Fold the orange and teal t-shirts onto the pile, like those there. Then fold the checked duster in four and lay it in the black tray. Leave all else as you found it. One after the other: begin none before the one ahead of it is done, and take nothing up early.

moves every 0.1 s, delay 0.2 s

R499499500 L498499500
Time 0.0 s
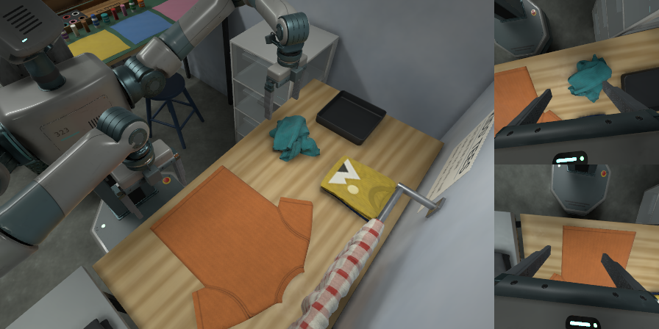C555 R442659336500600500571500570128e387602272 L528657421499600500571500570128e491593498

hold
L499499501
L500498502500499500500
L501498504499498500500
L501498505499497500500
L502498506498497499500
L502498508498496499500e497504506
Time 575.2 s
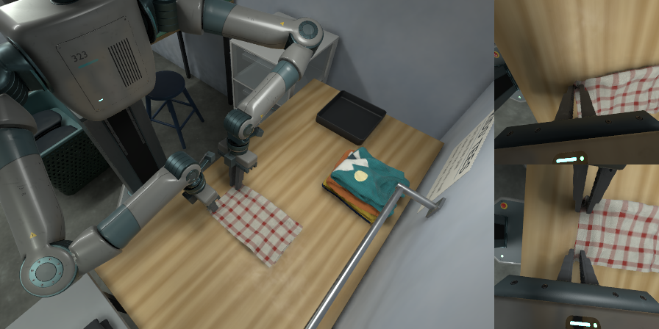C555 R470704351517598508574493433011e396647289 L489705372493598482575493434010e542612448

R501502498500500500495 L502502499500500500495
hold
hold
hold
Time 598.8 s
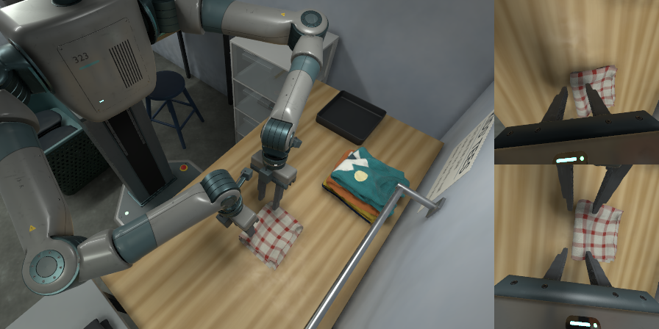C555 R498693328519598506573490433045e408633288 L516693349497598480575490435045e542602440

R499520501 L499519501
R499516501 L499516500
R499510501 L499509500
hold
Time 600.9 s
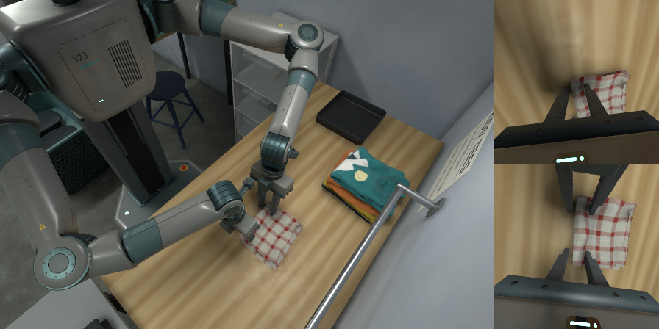C555 R499704328519598506573490432032e408639290 L516704349496598481575491435032e541610438

R503501496 L504501495499500499493
R503502497500500500492 L504501496499500499493
R503502497 L504501496
R503502497500500500493 L503501497500500500493
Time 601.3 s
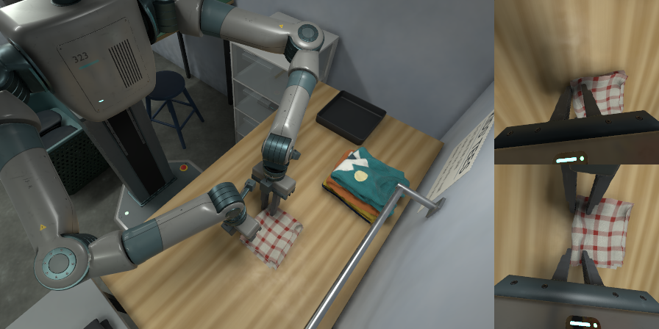C555 R500704327520598506573489432019e408639290 L517705348497598481575490435022e540610438

R503502497 L503501497
R502502497500500500493 L502501497500500500493
R501502497500500500492 L501502498500500500493
R500502498500500500493
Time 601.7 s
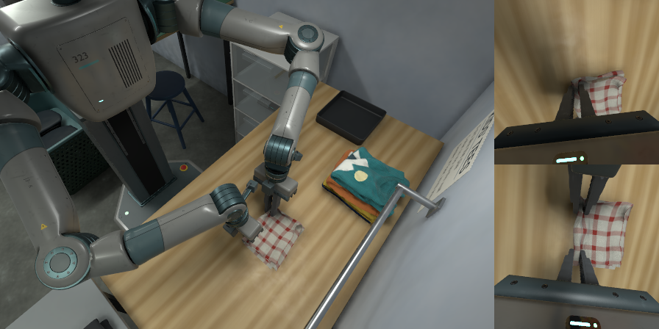C555 R501704326519598506573490432013e409638291 L518704346497598481575490435007e540610437

R500502499500500500494
R500502499500500500494
hold
R499503500
R499503500 L500502501500500500500
hold
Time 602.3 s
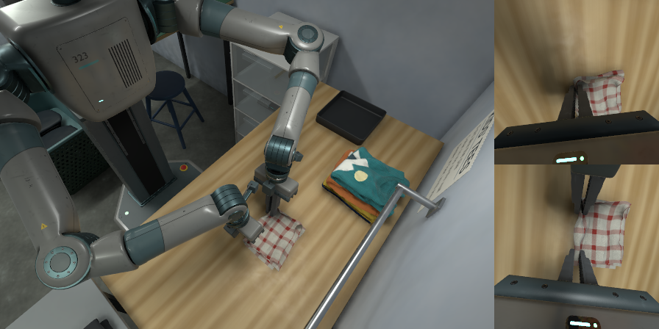C555 R502704325519598506573489433013e409638291 L519704346497598481575490435007e540610437

hold
L499503500
hold
R499502500
hold
R499503500 L500502501
hold
hold
L499503500
hold
hold
hold
L499502501
hold
R499502500
L500503501
R499503500
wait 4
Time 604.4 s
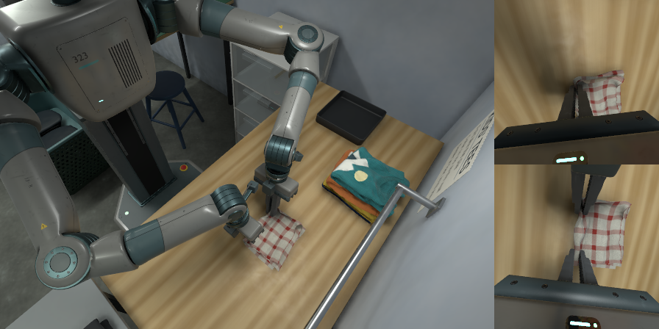C555 R502704325520598506573489433013e409638291 L519704346497598480575489435007e540610437

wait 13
R499502500
hold
R499503500
hold
hold
hold
hold
hold
hold
hold
hold
hold
hold
R499496499 L500495500
R500489499 L501488499
R500482498 L501480499
R500476499 L501475500
R499471500501501500500 L499471500
R498468500 L499468501
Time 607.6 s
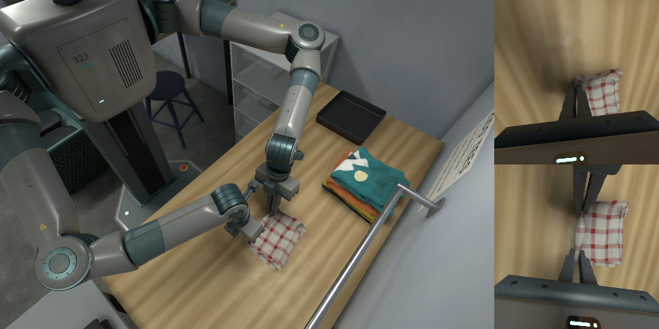C555 R502701325519598506573490433012e409637290 L520702346497598481575490435004e541608437

R498465500 L499464500e501480498
R498462500501500500500 L499462500501500500500e501476498
R498459500 L499459501
R496458502501500499500 L497459502501500499500
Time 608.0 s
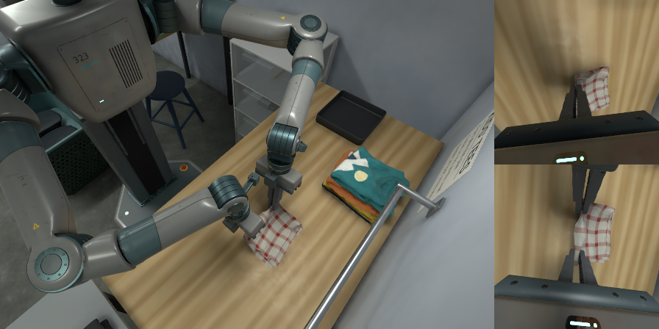C555 R502691325520598507573490432012e410632288 L520691346497598480575490435004e541603439

R493457505501500499500 L494458506501500499500
R488459509 L489458509501500499500
R485461512 L485461512501500499500
R483464514501499500500 L484464514
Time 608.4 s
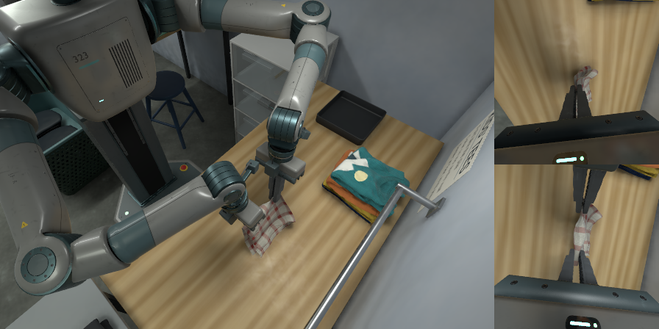C555 R501677325521598508572490432012e410625286 L519677346498598481575490435004e542594439

R483468514 L484468514502500499500
R483472514501500499500 L484472514e499481503
R484476513501500499500 L484476513
R485479512 L484479513
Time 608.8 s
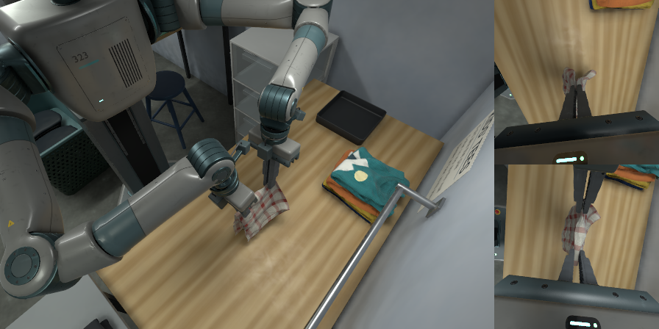C555 R496664330521597508573490432012e410619284 L514664350499598482575489435004e542587442

R485482512501500500500 L485482512501500499500
R487484512501500500500 L487485512
R490489508 L491490508
L495495504
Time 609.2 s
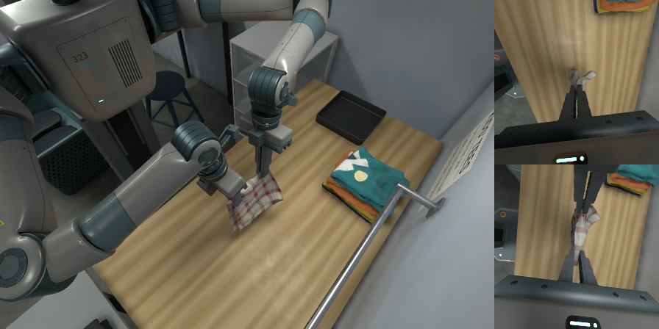C555 R491657334522597509572490432012e409616282 L509657355499599483575489435004e542581444

hold
hold
hold
hold
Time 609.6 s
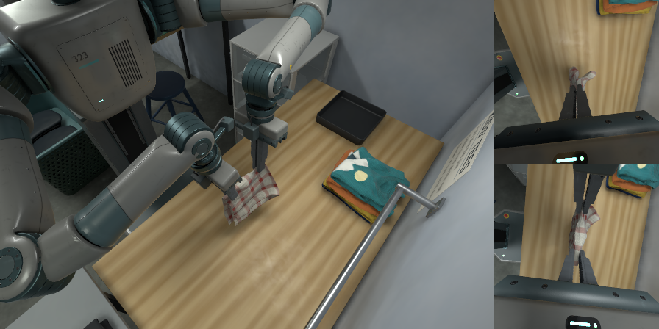C555 R489654336522597510572490432012e408615282 L507654357500599484575490435004e542580445

hold
hold
hold
L499499501
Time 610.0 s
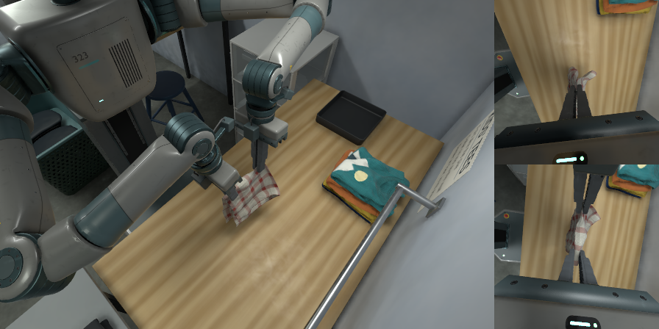C555 R489654336522597510572490432012e408615282 L507654357500599484575490435004e542580445

hold
B501503502
B505511507
L500499501 B511523513
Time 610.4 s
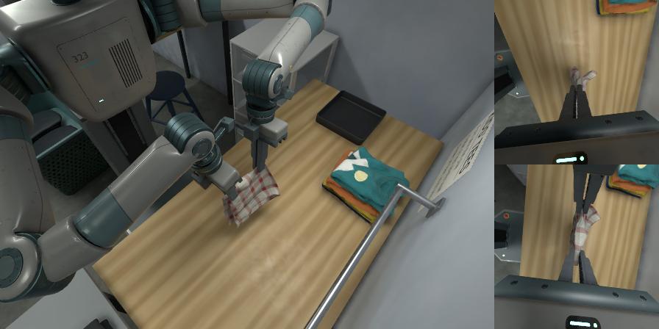C555 R489654336522597510572490432012e408615282 L507654357500599484575490435004e542580445

B516534520
B520544526
B523552531
B526557534
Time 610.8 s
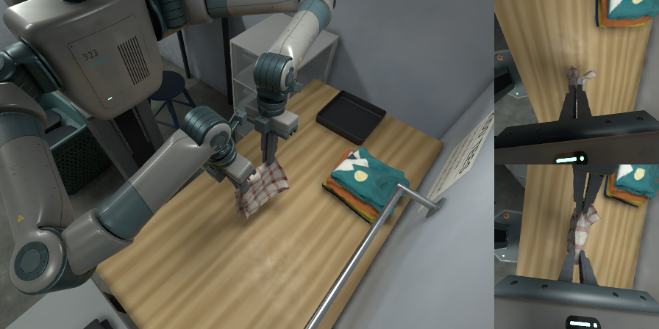C555 R499654342523597511575490434012e422615286 L517654364501599484577489437004e550580454

B527560536
B526560537
B525559536
B524555533
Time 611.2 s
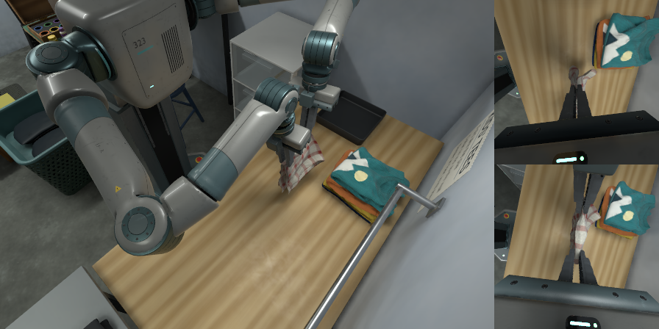C555 R532654366521597513581490442012e459615301 L547654389502599484583490445004e570580481

B522549529
B518540525
R497499498 B514530519
B509519512
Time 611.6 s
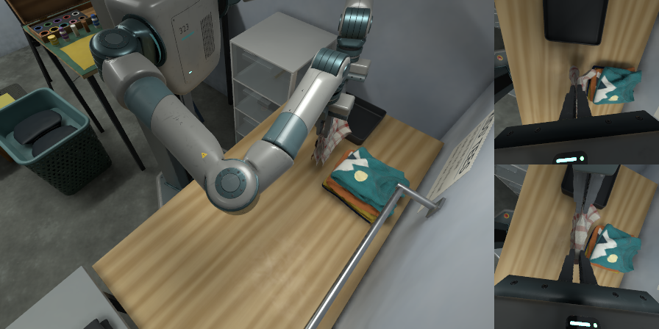C555 R561654392519597514586490450012e494615320 L574655416503599484588490454004e587580510

B504508505
hold
hold
hold
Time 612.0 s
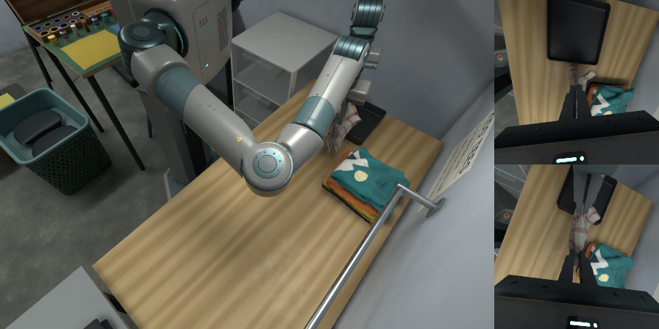C555 R571654403518597515588491454012e508615328 L583655428504599484590490457004e593579521

hold
hold
hold
hold
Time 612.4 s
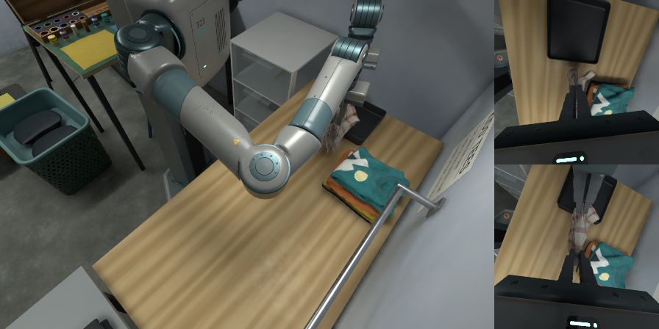C555 R571654402519597516588490453012e508615328 L583654427504599485590490457004e593580521

hold
hold
hold
hold
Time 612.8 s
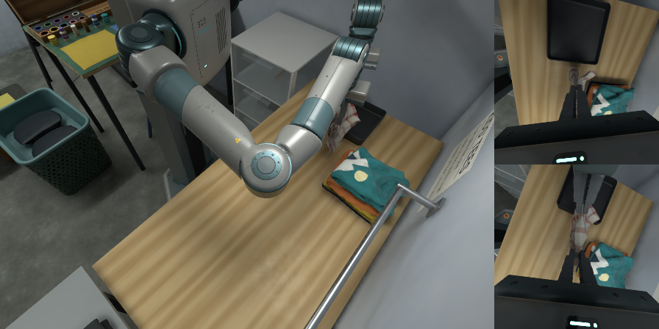C555 R571654402519597516588490454012e508615329 L583654427504599484590490457004e593580521

hold
hold
hold
hold
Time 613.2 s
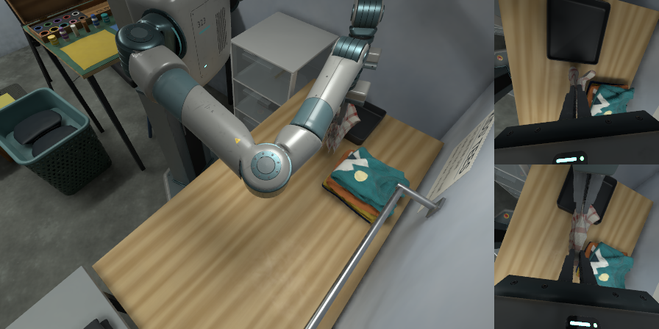C555 R571654402519597516588490453012e508615329 L583654427504599484590490457004e593580521

hold
hold
hold
hold
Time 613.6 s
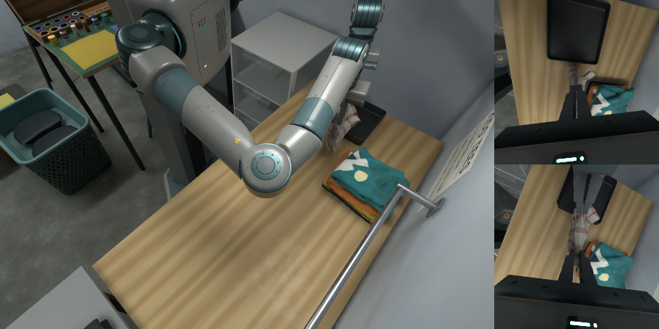C555 R571654402519597516588490453012e508615329 L583654427504599484590490457004e593580521

hold
hold
hold
hold
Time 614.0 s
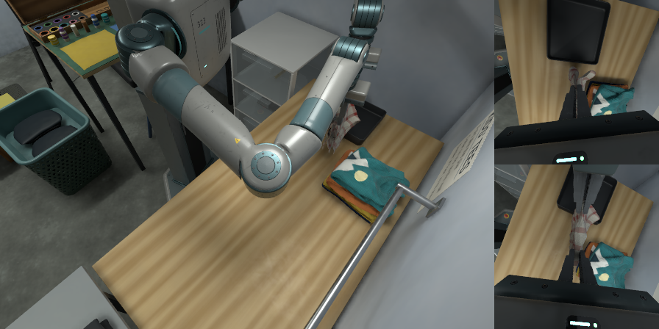C555 R571654402519597516588490453012e508615329 L583654427504599484590490457004e593580521

hold
hold
hold
hold
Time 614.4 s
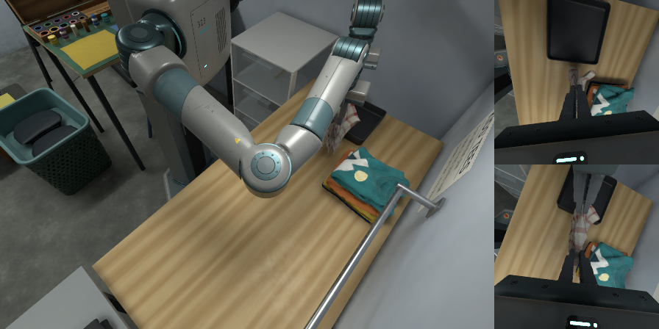C555 R571654402519597516588490453012e508615329 L583654427504599484590490457004e593580521

R504499507500501500500 L505499506500501500500
R510499514499502500500 L512499513
R515500520499502499500 L518500519500502501500
R518500523498502499500 L521500522500502501500
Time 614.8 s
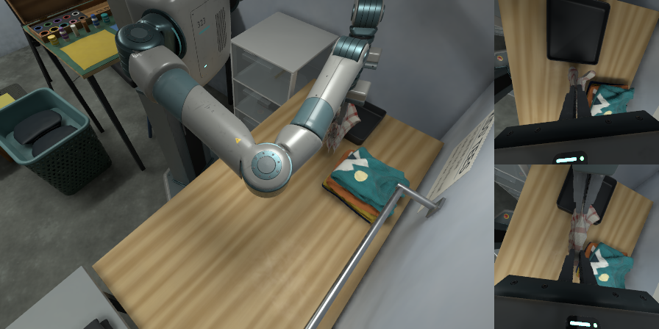C555 R572654403519597516588491453012e508615329 L584654428504599485589490457004e593580522

R520500524499503498500 L523500523500503501500
R522500525499503499500 L525500524500503500500
R524501527499504498500 L527501526500504500500
R526501529498504498500 L530502527500504500500e495506522
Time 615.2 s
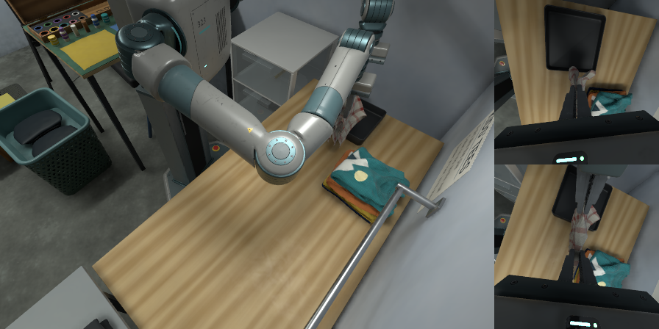C555 R578655411520597513586489451012e515614336 L592655435502599484588491454004e592581529

R529502531498505498500 L533502529500504500500e494504523
R531502531499505498500 L535503529500505500500
R534504530500507499500 L540503527500506499500
R538504527501508499500 L543504523500507498500
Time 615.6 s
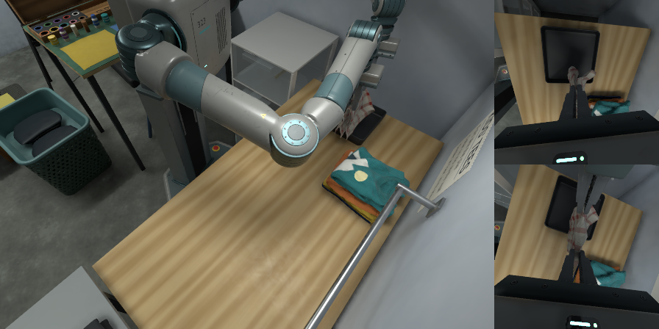C555 R588656421522597510583487447012e523612347 L603656445501599484586491450004e590583538

R539505522501508499500 L546505518500508497500
R539506516501508499500 L545506512500508497500
R534507508501507499500 L540507505500507497500
R529507502501506499500 L534507498500506498500e506505483
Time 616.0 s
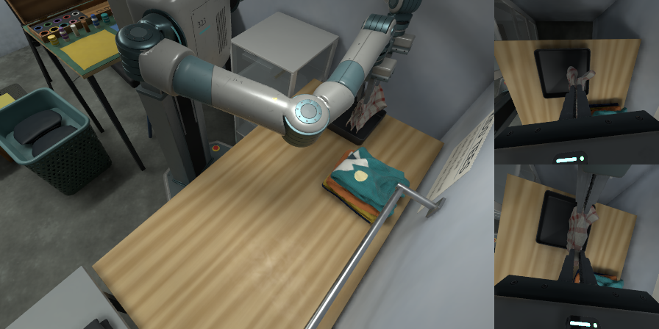C555 R602658430522597509578487439012e530611361 L618658452500599483581490442004e589586544

R524508495501505499500 L528508492500504498500e507505479
R521510490501504499500 L524510489500503498500e507504477
R519511487501503499500 L521512487501502498500e507507475
R517511487 L518511487500502499500
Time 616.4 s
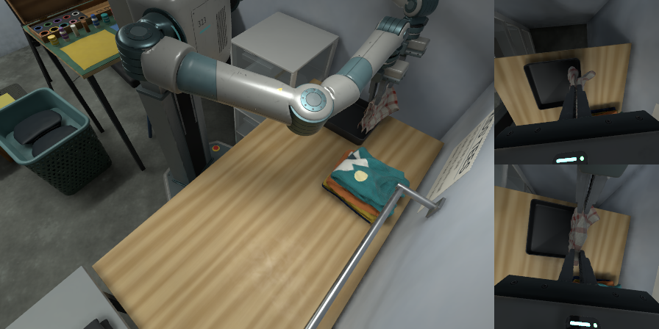C555 R612661431523597508574488434012e534610369 L630661452501599483577489437004e590588540

R512507490 L512506490
L505502495500501499500
L500499498
hold
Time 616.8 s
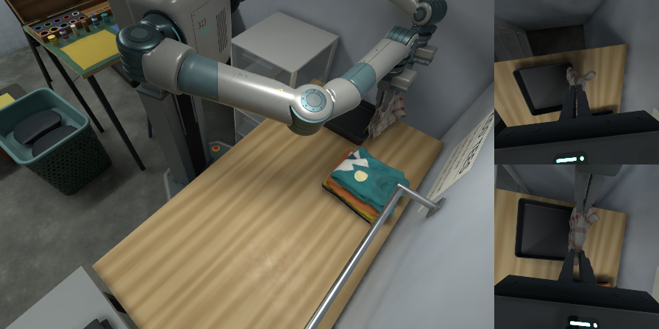C555 R618665427524597508572488432012e534612371 L637664448500599483575488435004e592590533

hold
hold
hold
hold
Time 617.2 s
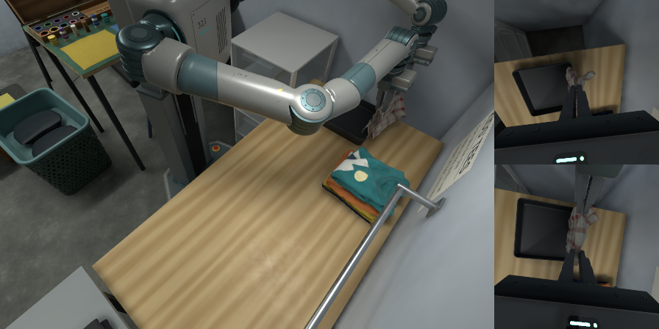C555 R618664427524597508572488432012e534612371 L637664447501599483575488435004e592590532

hold
hold
hold
hold
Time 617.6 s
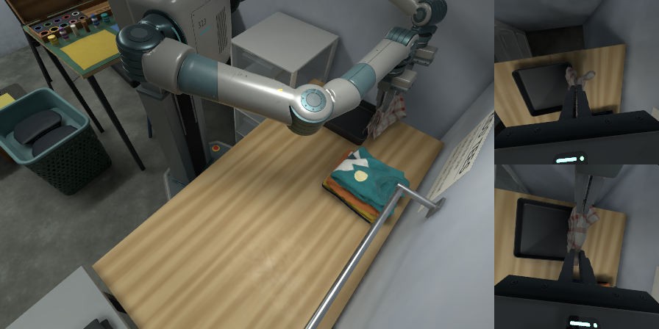C555 R618665427524597508572488432012e534612371 L637664447501599483575488435004e592590532

hold
hold
hold
hold
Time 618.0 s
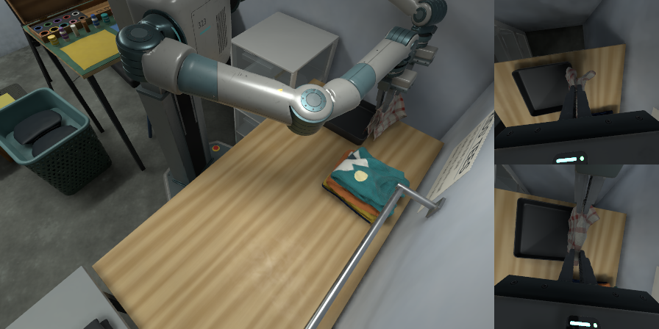C555 R618665427524597508572488432012e534612371 L637664447501599483575488435004e592590532

R496503500 L497504501
R494508501501500501500 L495509502500500501500
R492512503 L492513503
R491512504 L491514504
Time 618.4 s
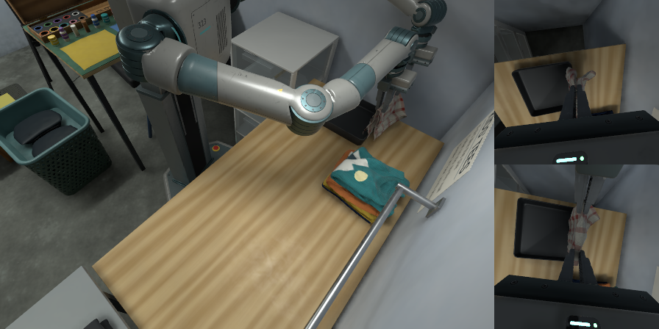C555 R618665427524597508572488432012e534612371 L636665448501599483575488435004e592590532

R490512505 L490514505
R489512506501500501500 L489514506501500501500
R487513508 L487514508
R485514510501500502500 L486514510501500502500
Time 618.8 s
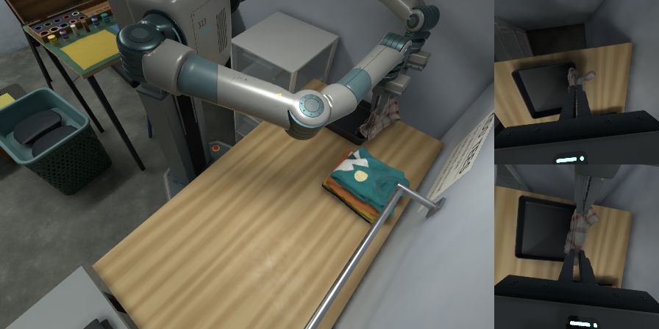C555 R616670428523597509572489432012e533615370 L634670449500599483575489435004e592593534

R482514512502500502500 L483514513501500502500
R480514514502500502500 L481513514502501502500
R479515516502499502500 L479515516e497504511
R479516516502499502500 L479516516502500502500
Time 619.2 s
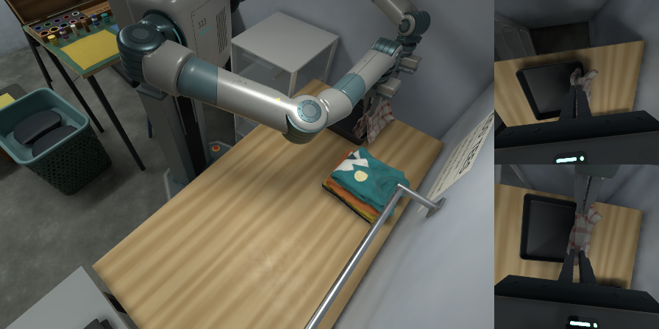C555 R611675432521597511573492432012e532619370 L629676453498599484575491435004e591595537

R480517516502499502500 L480518516502500502500
R480520516502500502500 L481519515502500502500
R481521515502500502500 L481520515502501502500
R481520515502499502500 L481519515502500502500
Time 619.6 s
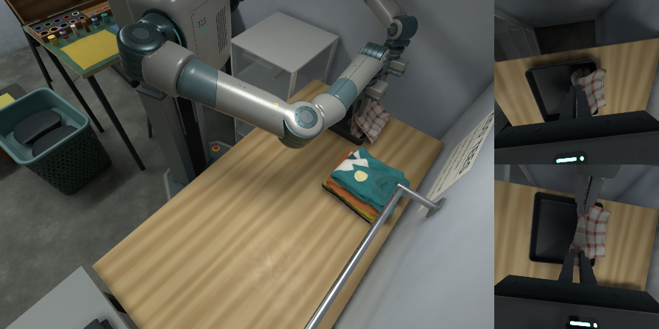C555 R604681438519597513573495432012e531624370 L623682459496599487575494434004e590597542

R482519514502499502500e495519507 L482519515502500502500
R483518514 L483518513502500502500
R484518513501500502500 L484517512
R485517512 L485517512501501502500
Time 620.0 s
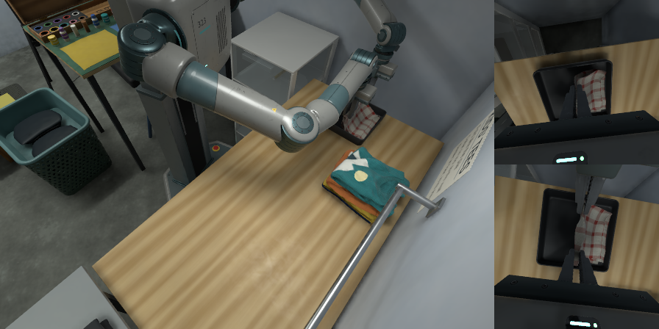C555 R598689443517597515574498433012e529629371 L617689464494599489575497434004e588600547

R486516511502499502500 L486515512
R487514510 L487513510502500502500
R488513509502499502500 L488512509
R489511508 L489511508502500502500
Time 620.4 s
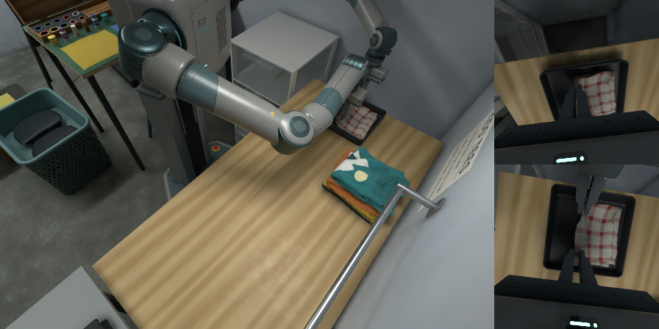C555 R594695448515597517574500433012e528635372 L612695468491599490575500433004e587602550

R489510508502500501500 L489510508
R490509508502500501500 L490509508501501501500
R493506505
R496503502 L496502502
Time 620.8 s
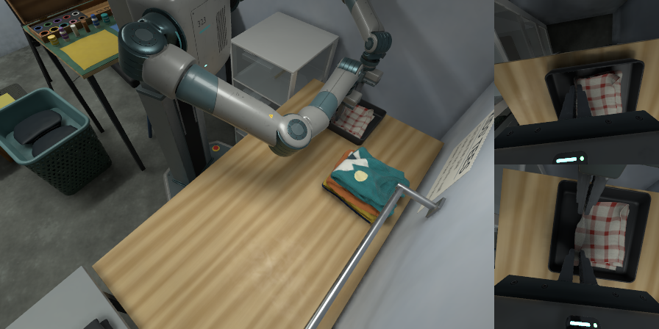C555 R590699451513597519575503433012e527638373 L608699471489599492575503433004e586604551

L498500500501500500500
hold
hold
R498497500500500500524 L499497500500500500532
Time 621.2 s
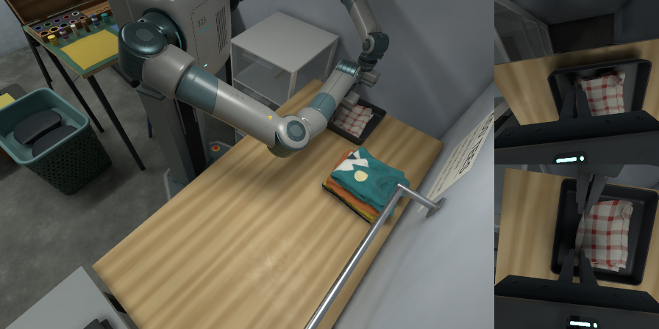C555 R589701452512597520575504434012e526640374 L607701472489599493574503433004e585605552

R498495501 L498496501
R497494501 L497494502
R497494502 L497494501
R497494501 L497493501
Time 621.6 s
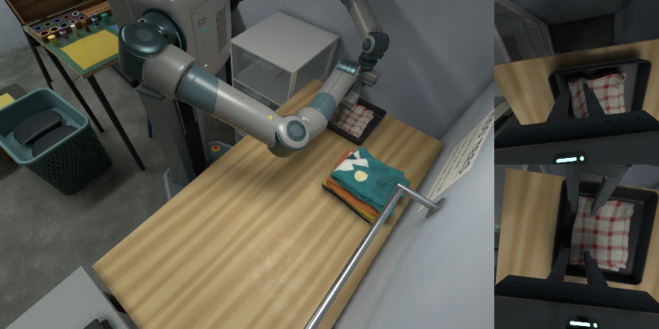C555 R589700452512597520575504434036e526640374 L607700472489599493574503433036e585605552

R497494501 L497494501
R498495501
R498496501 L498496500
R499492500499500500500 L498492500
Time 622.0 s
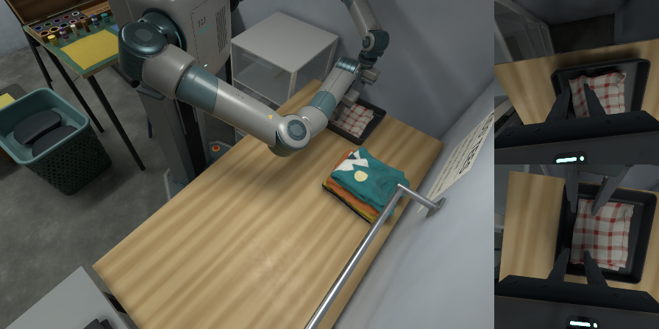C555 R588698453512597520575504434036e526639374 L607698473489599493574503433036e585604553

R498487500499500499500 L498486500499500499500e500491502
R498479500498500498500 L499480500e499490504
R498476500498500498500 L499476500499500498500e499488504
R499475500498500498500 L498476500
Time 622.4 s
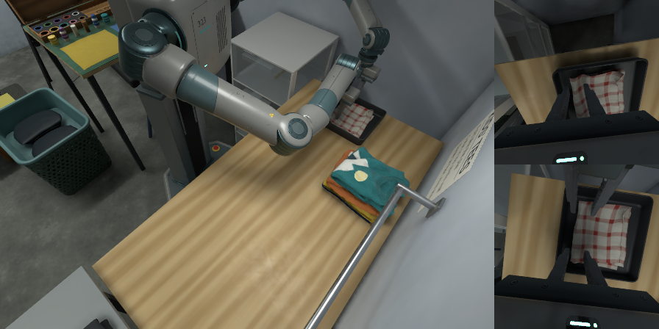C555 R588696453513597519575503433036e527638374 L606696473490599492574503433036e585603554

R498479500 L498479500499499498500
R498487500 L498486500
hold
hold
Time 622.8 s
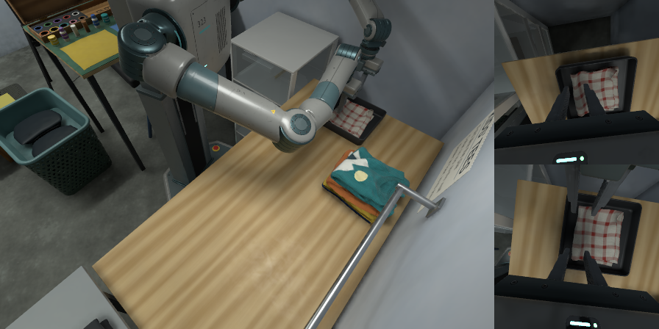C555 R588688453515597517575500433036e529634373 L606688473492599491575500433036e584599556

hold
R497488499499499499508 L498488501500500500508
R496476499499499499517 L496477501500499499517
R494467497499498499500 L495467502
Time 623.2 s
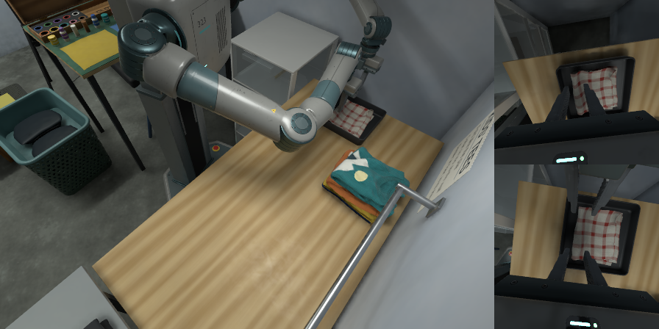C555 R588687453515597517575500433036e529633373 L606687473492599491575500434038e584598557

R492465496499498499510 L493464502500498499509
R490464494499498499500 L492464502501498499500
R488465492498498499511 L490464502501497499512
R484464488497497499500 L488465502500496498500
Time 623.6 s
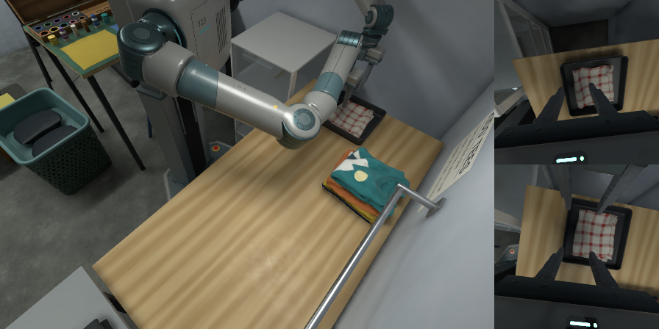C555 R586677452516597516576498435063e530628372 L605677474493599491576499435062e583595559

R479464484496495499513 L484464501500495498512e495484508
R473463477496494500500 L479464500500494498500e495482507
R467464471495494500512e496472473 L474463498500494498513
R461464464495494500500e492459462 L470464496500493498500
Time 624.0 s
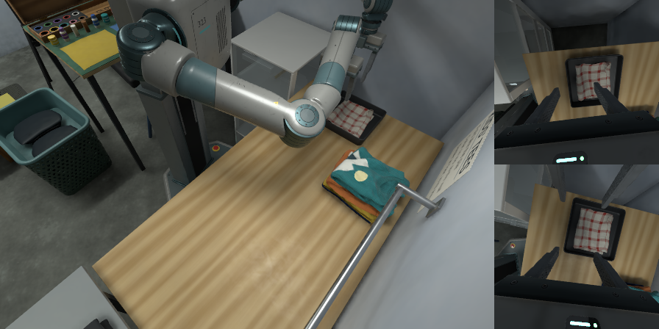C555 R581665448517598513579495438087e531621368 L601665475496599490579497439086e581590562

R457465460494494500510e489455459 L467465495500493498509
R455468457494494500500e484455456 L467468494500493497500
R454471457494494501506e481456458 L467471494500493497507
R456474457495494501500e479463461 L470474494500494498500e501491498
